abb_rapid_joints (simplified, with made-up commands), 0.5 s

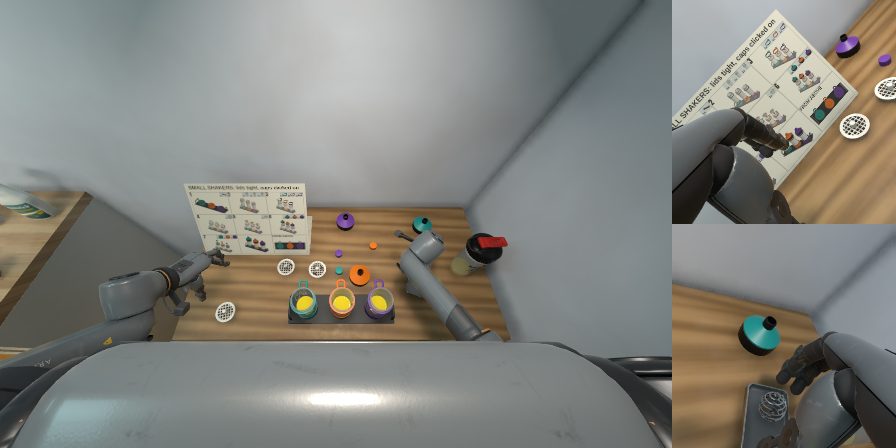R joints -6 23 -26 89 -19 -63 81, 479 -311 900, 0 0 -100, 72 -69 0, 56, tips 17 11 124, 27 83 125, 6 83 125, -13 40 66. L joints -48 84 -14 126 -4 -17 67, 326 352 1024, 0 1 -100, -96 27 1, 94, tips 17 10 123, 28 -99 126, 6 -103 124, -13 -40 67. Torso joints 909. Base. Head 0 58. Camera 119 0 1649, 53 0 -85, 0 -100 0
T_ROB_R: MoveAbsJ [-5.8,23.1,-26.0,88.8,-19.1,-62.9,80.6], v10, fine, tool0;
T_ROB_R: g_MoveTo 56.2;
T_ROB_R: Set_thumb [16.9,10.6,123.7];
T_ROB_R: Set_index [26.9,83.3,124.8];
T_ROB_R: Set_middle [5.6,83.2,124.7];
T_ROB_R: Set_ring [-13.1,40.2,66.4];
T_ROB_L: MoveAbsJ [-47.7,84.0,-13.7,125.9,-3.8,-16.5,66.7], v10, fine, tool0;
T_ROB_L: g_MoveTo 94.3;
T_ROB_L: Set_thumb [16.7,9.8,122.9];
T_ROB_L: Set_index [28.3,-98.5,125.8];
T_ROB_L: Set_middle [5.6,-103.5,124.3];
T_ROB_L: Set_ring [-13.1,-40.1,66.7];
Set_torso [909.3];
Set_base [0.0,0.0,0.0];
Set_head [0.0,58.1];

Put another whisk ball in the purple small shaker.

T_ROB_R: MoveAbsJ [0.1,20.3,-22.0,76.1,-19.6,-62.3,87.4], v150, fine, tool0;
T_ROB_R: g_MoveTo 56.4;
T_ROB_R: Set_thumb [17.0,10.8,123.7];
T_ROB_R: Set_index [26.5,82.8,124.9];
T_ROB_R: Set_middle [5.6,82.5,124.8];
T_ROB_R: Set_ring [-13.2,40.3,66.2];
T_ROB_L: MoveAbsJ [-48.0,84.0,-13.5,125.9,-3.9,-16.5,66.7], v10, fine, tool0;
T_ROB_L: g_MoveTo 94.4;
T_ROB_L: Set_thumb [16.9,9.5,122.6];
T_ROB_L: Set_index [28.5,-102.7,124.0];
T_ROB_L: Set_middle [5.6,-103.7,124.1];
T_ROB_L: Set_ring [-13.3,-40.2,65.9];
